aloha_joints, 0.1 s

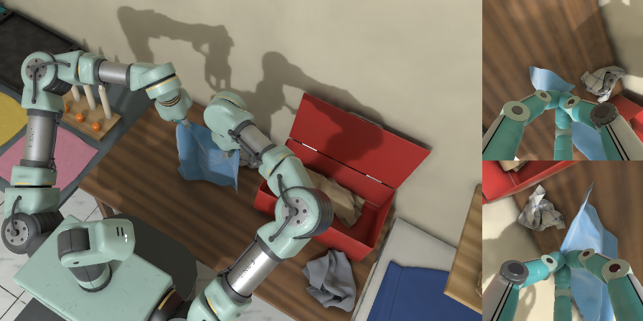R joints 136 19 -111 98 142 -91 -31, 501 -62 272, 32 0 -95, -59 78 -20, 3, tips 0 -6 147, 9 7 147, -10 6 147. L joints 122 28 -90 101 -115 115 39, 499 107 273, 32 0 -95, 95 6 32, 0, tips 0 2 148, 6 -5 148, -7 -3 144. Torso joints 238. Base. Camera -84 -304 1232, 49 18 -85, 49 -87 10
[2.134, 0.493, -1.578, 1.768, -2.010, 1.999, 0.680, 0.00, 0.000, 0.002, 0.148, 0.006, -0.005, 0.148, -0.007, -0.003, 0.144, 2.375, 0.334, -1.937, 1.705, 2.473, -1.595, -0.539, 0.02, 0.000, -0.006, 0.147, 0.009, 0.007, 0.147, -0.010, 0.006, 0.147, 0.238, 0.000, 0.000, 0.000]

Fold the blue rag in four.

[2.141, 0.537, -1.603, 1.744, -2.017, 1.974, 0.573, 0.24, 0.000, -0.024, 0.128, -0.026, 0.015, 0.119, 0.018, 0.010, 0.124, 2.354, 0.275, -1.924, 1.627, 2.466, -1.601, -0.554, 0.20, 0.000, 0.019, 0.129, -0.020, -0.012, 0.122, 0.021, -0.012, 0.122, 0.238, 0.000, 0.000, 0.000]
